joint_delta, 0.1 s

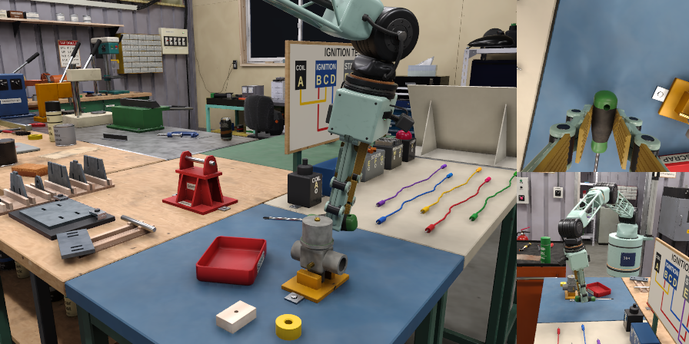R joints 28 68 44 9 75 -132, 962 -444 70, -4 20 -98, -98 -19 0, 32. Torso joints 163. Camera 273 -836 359, 73 63 -25, 65 -76 -1

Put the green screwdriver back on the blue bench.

R509528473529521493468
